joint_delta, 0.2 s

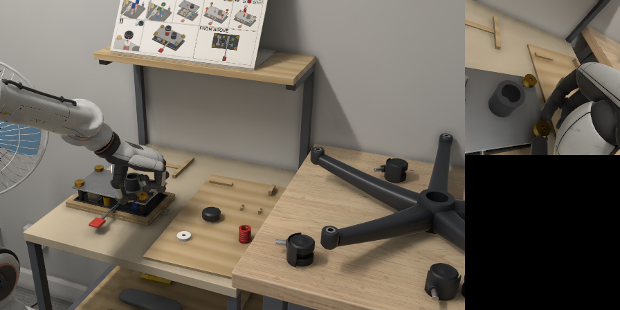R joints 0 -14 134 -49 36 51, 520 -53 59, 3 -2 -100, 86 -51 4, 14, tips 24 41 154, 26 91 157, 9 63 98, -14 58 89, -31 57 79. Torso joints 342. Base. Camera -494 -785 785, 81 39 -44, 43 -90 1

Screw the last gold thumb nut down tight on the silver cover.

R500500500500500500494t485505500i514495500m500500500r500500500l500500500 B500500500
